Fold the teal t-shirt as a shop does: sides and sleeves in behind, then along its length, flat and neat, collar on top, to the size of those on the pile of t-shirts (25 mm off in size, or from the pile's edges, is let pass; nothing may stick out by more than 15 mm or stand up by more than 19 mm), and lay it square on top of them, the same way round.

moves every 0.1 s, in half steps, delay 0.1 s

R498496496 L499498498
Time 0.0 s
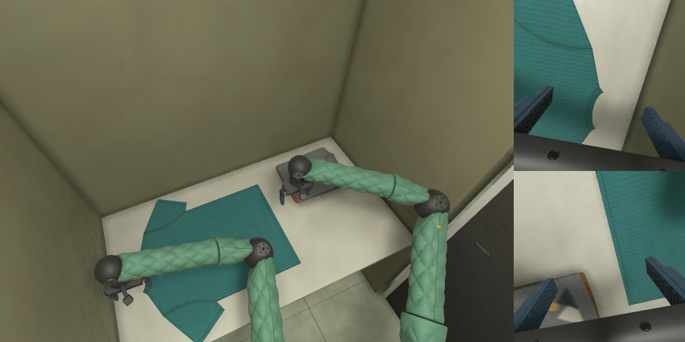C552 R534779428500600500407500464110e654744395 L381786335500600500407500464110e495774363

R499494498 L498496496
R499486498e489496506 L498488496e498498501
R500474496e489484506 L500476496e498486501
R500462496e489472506 L500464496e500474500
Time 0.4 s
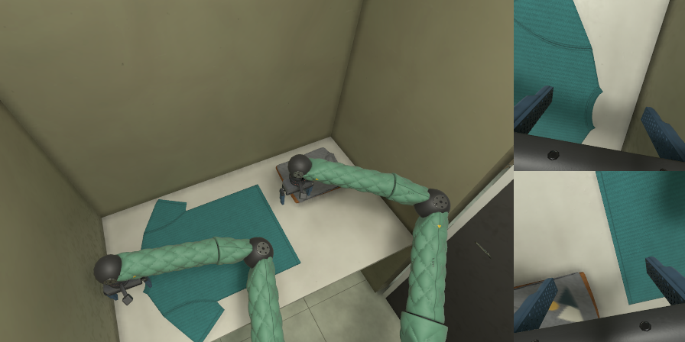C552 R534778428500600500407500464110e654743395 L381785335500600500407500464110e495773363

R500454496e488468507 L500456496e498468501
R498446496e487462505 L499446498e497460499
R498446496e485462506 L499448498e497462499
R499454498e488466507 L498454496e498468501
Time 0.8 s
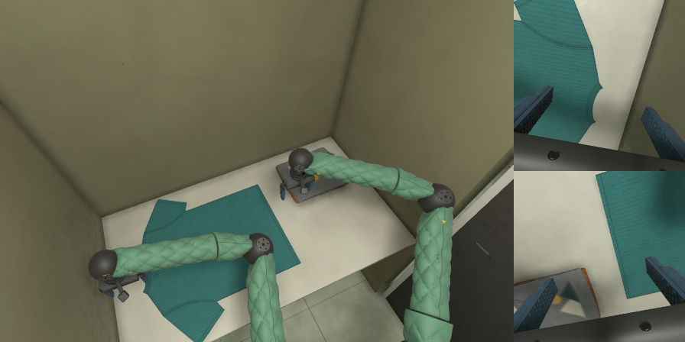C552 R534768428500600500407500464110e654734395 L381775335500600500407500464110e495764363

R499452498e488464507 L498454496e498464501
R498452496e488462507 L499454498e498462501
R498452496e488462507 L499454498e498464501
R498452496e488462507 L498454496e498464501
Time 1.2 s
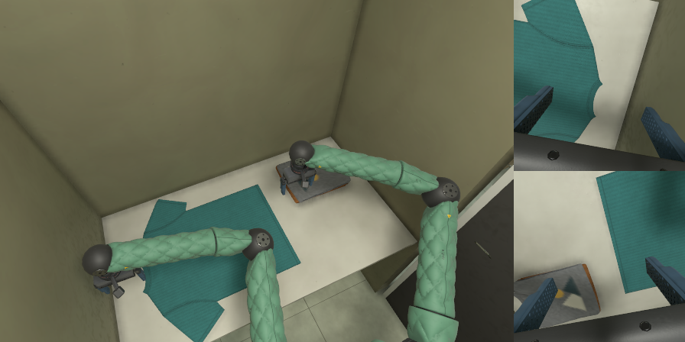C552 R534759428500600500407500464110e654725395 L381766335500600500407500464110e495755363

R498448496e487460505 L498450496e498462501
R500454496e487464505 L500454496e498466501
R501456497e488466507 L500458496e498468501
R501456497e488466507 L498458496e498466501
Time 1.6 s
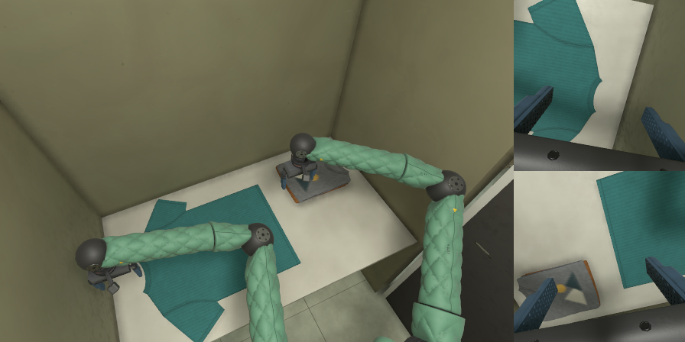C552 R534749428500600500407500464110e654715395 L381756335500600500407500464110e495745363

R498454496e488464507 L499456498e498466501
R498452496e486464508 L498454496e498466501
R498450496e486462508 L498452496e498462501
R498450496e487462505 L498452496e498462501
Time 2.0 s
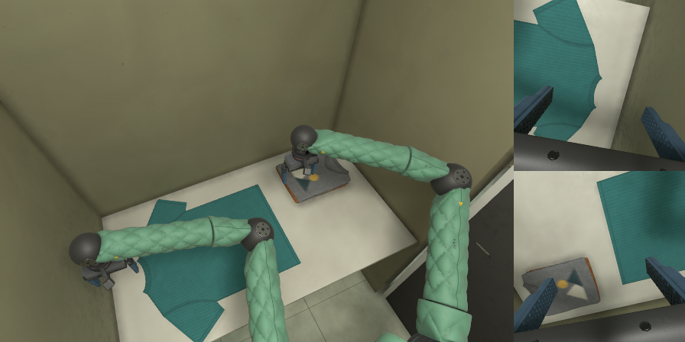C552 R534740428500600500407500464110e654706395 L381747335500600500407500464110e495736363

R498454496e487464505 L500454496e498466501
R500460496e488468507 L500462496e498472501
R498466496e489470508 L498468496e499474503
R498476496e489480508 L498478496e499482503
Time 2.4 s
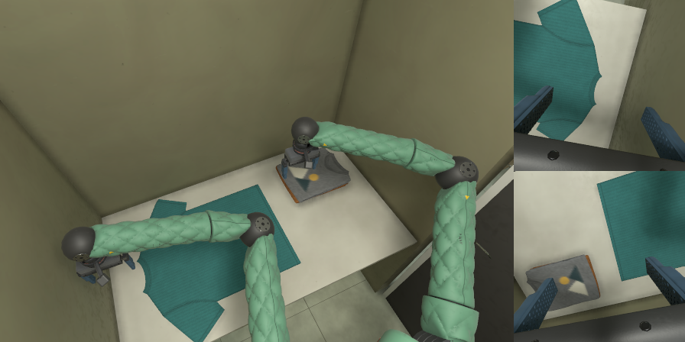C552 R534731428500600500407500464110e654697395 L381738335500600500407500464110e495727363

R498488496 L498488496
hold
hold
hold
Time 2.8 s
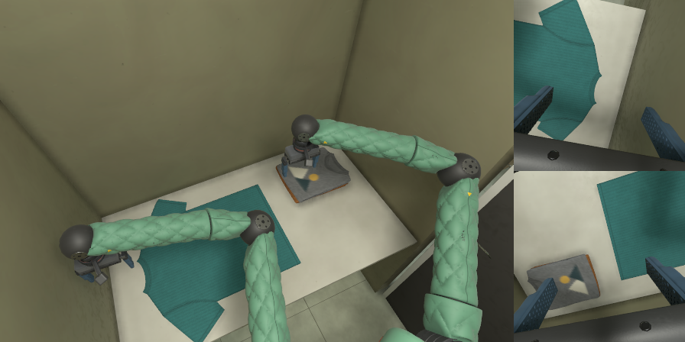C552 R534730428500600500407500464110e655694395 L381736335500600500407500464110e495724363

hold
hold
R500490496 L500492496
R498478496e487488505 L498480496e498492501
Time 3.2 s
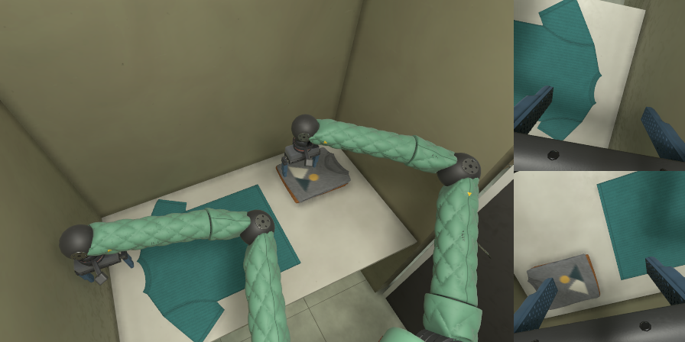C552 R534729428500600500407500464110e655694395 L381736335500600500407500464110e495724363

R498464496e487472505 L498466496e498476501
R498452496e485464506 L498454496e498464501
R500446496e485466506 L500448496e497464499
R500448496e485468506 L500450496e496466500
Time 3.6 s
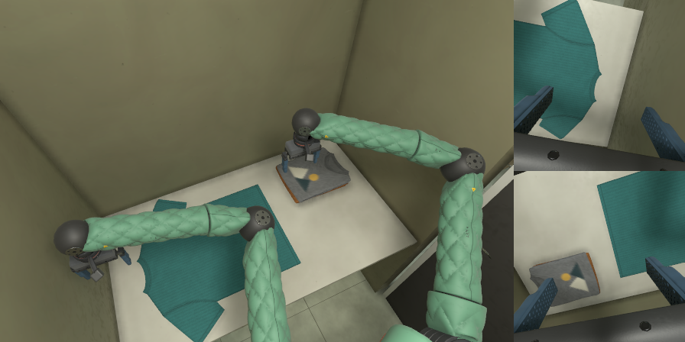C552 R534722428500600500407500464110e655688395 L381729335500600500407500464110e495718363

R498456496e486470508 L498458496e496470502
R498458496e486466508 L498458496e498468501
R498456496e485464506 L498456496e498466501
R498456496e485468506 L498458496e498468501
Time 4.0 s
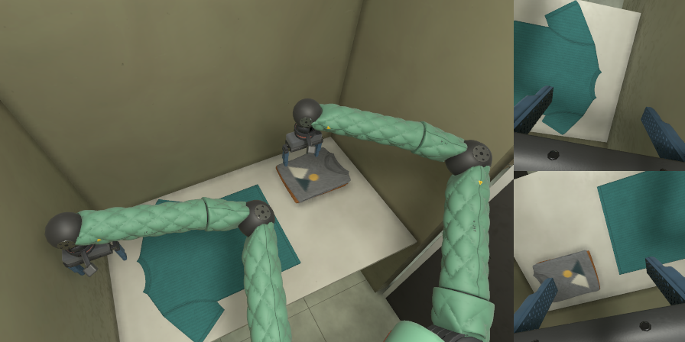C552 R534713428500600500407500464110e654679395 L381719335500600500407500464110e495709363

R500458496e486470508 L498460496e498472501
R500454496e486466508 L498456496e498468501
R498454496e485464506 L500456496e498466501
R498458496e485468506 L500460496e498470501
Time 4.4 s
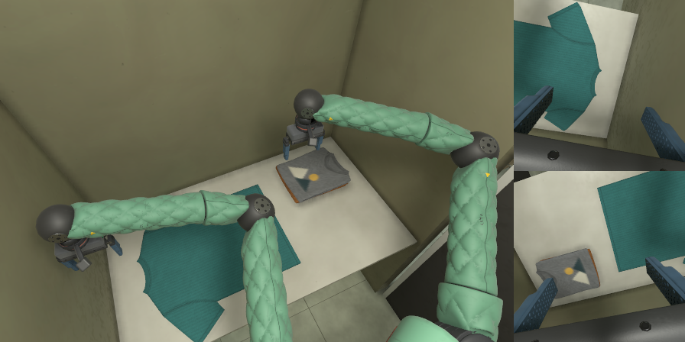C552 R534704428500600500407500464110e655670395 L381711335500600500407500464110e495700363

R498460496e486470508 L498460496e498472501
R498460496e486468508 L498462496e498470501
R498464496e486470508 L498468496e499472503
R500478496e486482508 L498480496e499486503
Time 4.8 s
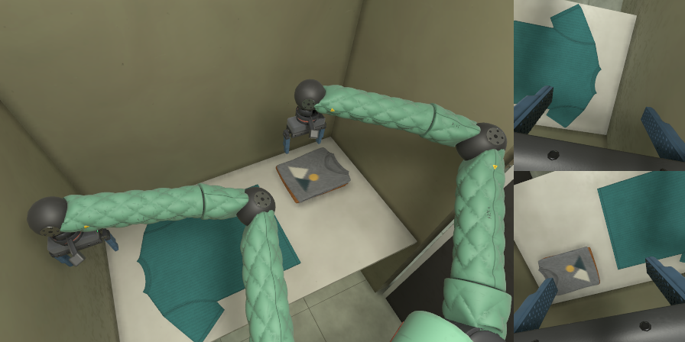C552 R534696428500600500407500464110e655662395 L381703335500600500407500464110e495692363

hold
R498496496
hold
hold
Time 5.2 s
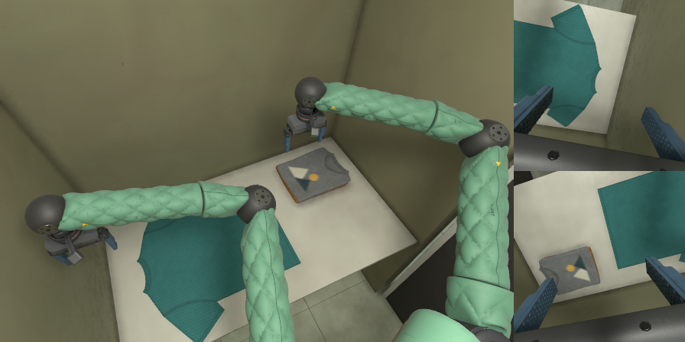C552 R534695428500600500407500464110e655659395 L381702335500600500407500464110e495689363

L499496494
R497498495
R492514493502500499500
R479546491503502496500
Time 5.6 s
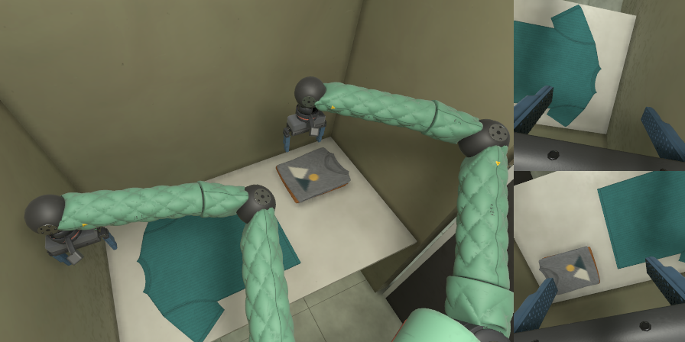C552 R534695428500600500407500464110e655659395 L381701335500600500407500464110e495689363

R463584486505502493500
R449620478507502492500e442538527
R441654466510502492500e434546529
R439678451510500492500e428558531
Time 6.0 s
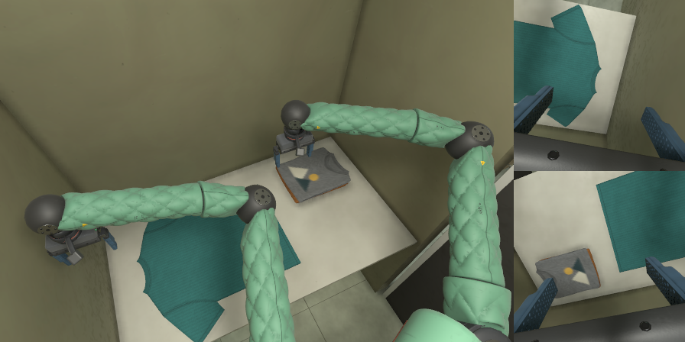C552 R525716425505600504406506465110e648663399 L381701335500600500407500464110e495689363

R442700432508498493500e419572531
R446712411509496495500e413580529
R452724387506492499500e408594528
R463718370504490503500e410596522
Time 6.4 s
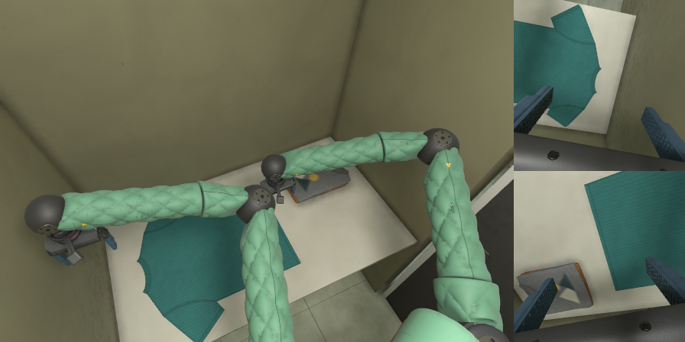C552 R513759411510599510408513464110e634676405 L381701335500600500407500464110e495689363

R475710351500488504500e416596517
R488686345497486506500e423596510
R498666339492486507500e428594505
R508638345490488508500e438588500
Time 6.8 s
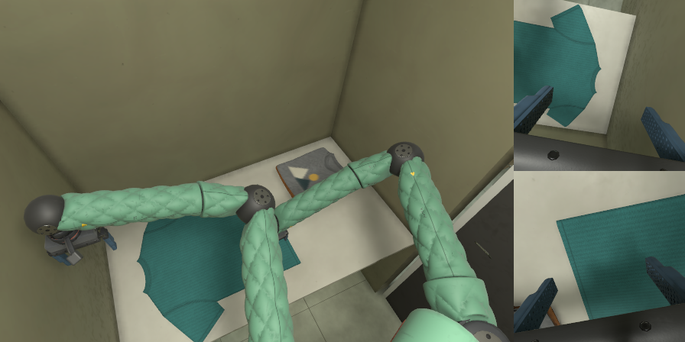C552 R508803380506599510411510456110e617694408 L381702335500600500407500464110e495689363

R515612357488488507500e451578497 Le496512500
R520590375488490507500e463572495
R514556405489492506500e472548495
R513538436e483532498
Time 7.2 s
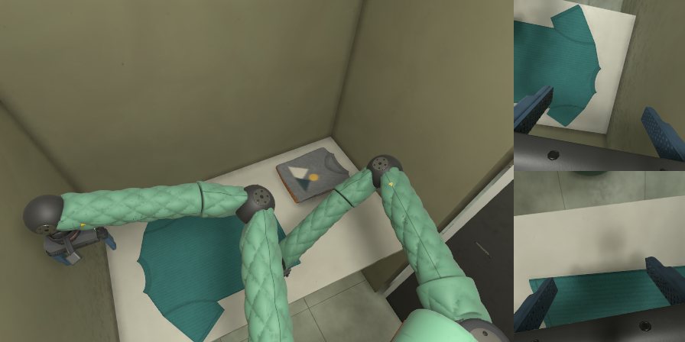C552 R510825352501600503414502448110e605709408 L381701335500600500407500464110e495689363

R509518466496498502500
hold
hold
hold
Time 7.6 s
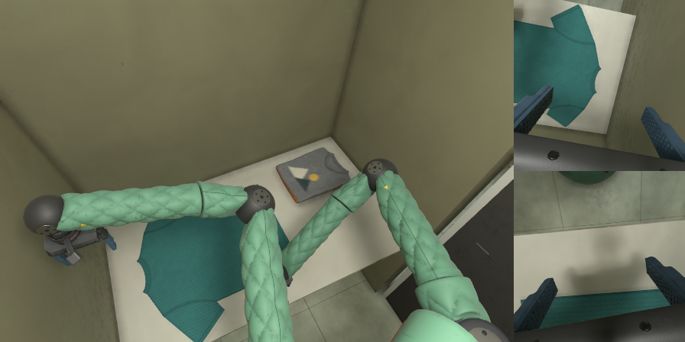C552 R511829346500600500415500447110e602713407 L381701335500600500407500464110e495689363

hold
hold
R502496499
R504494498
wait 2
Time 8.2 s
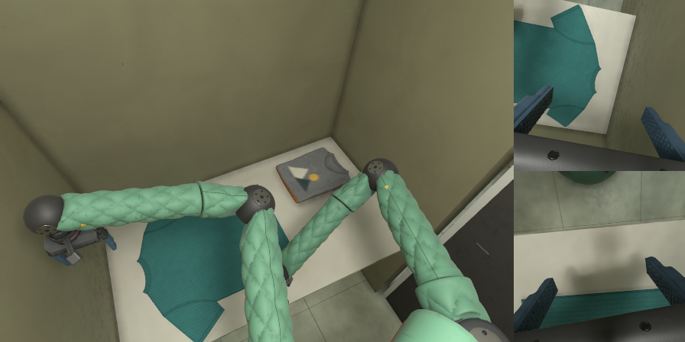C552 R512828346500600500415500447110e602713408 L381701335500600500407500464110e495689363

hold
B501499499
B504498497
B509495494
B514492491
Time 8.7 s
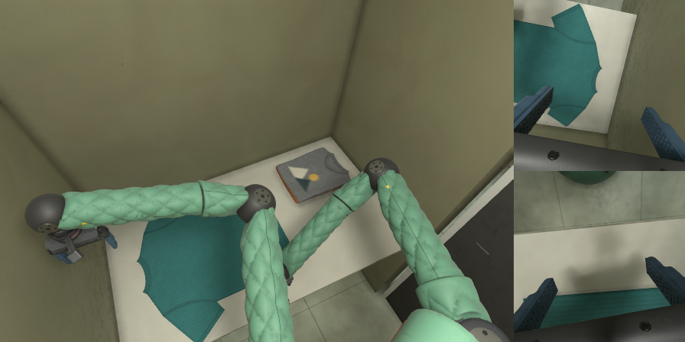C552 R512828347500600500415500448110e603713408 L381701336500600500407500464110e496689364

B518490488
B521488485
B523486483
B526485482
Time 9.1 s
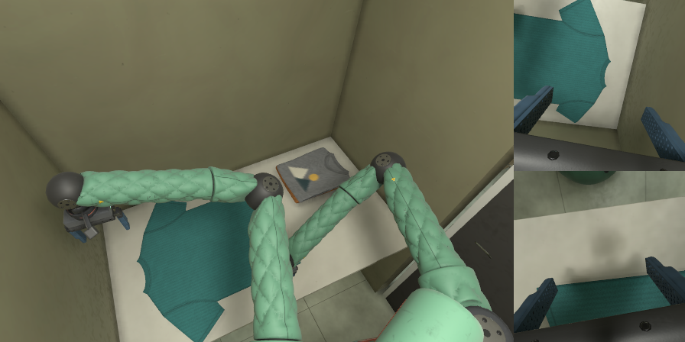C552 R518829359500600500413500451110e611713415 L387702353500600500405500468110e502689375

B527485481
B525485482
B524485483
B522487484
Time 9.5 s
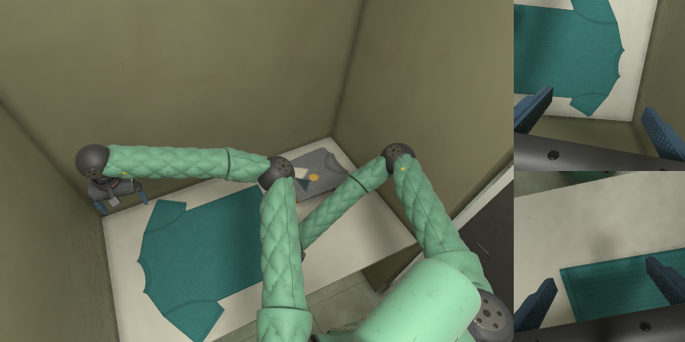C552 R527828373500600500410500456110e622713425 L396702375500600500404500473110e511689390

B520489486
B516491488
B511493492
B507496496
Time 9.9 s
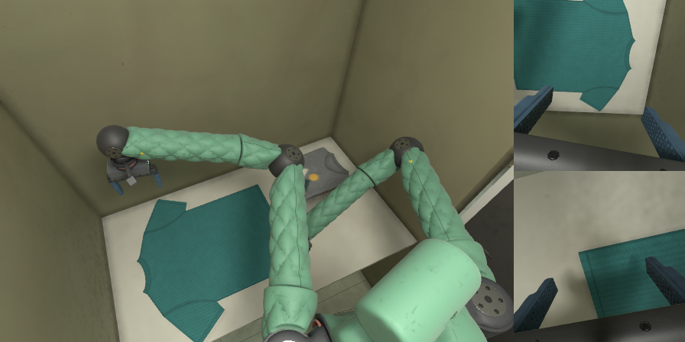C552 R533828383500600500409500459110e631713432 L402701389500600500403500476110e519689402

hold
hold
hold
hold
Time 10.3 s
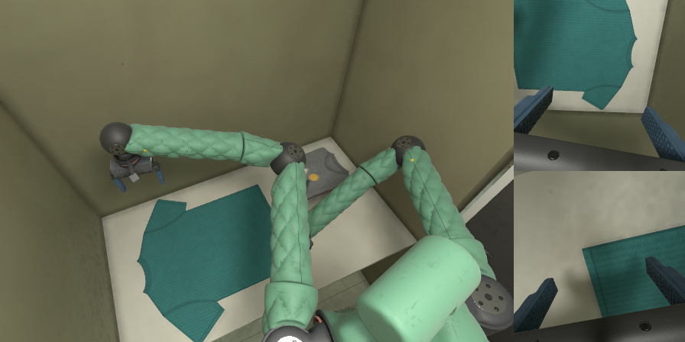C552 R535828385500600500409500460110e633713434 L404701392500600500403500477110e521689405

hold
hold
hold
hold
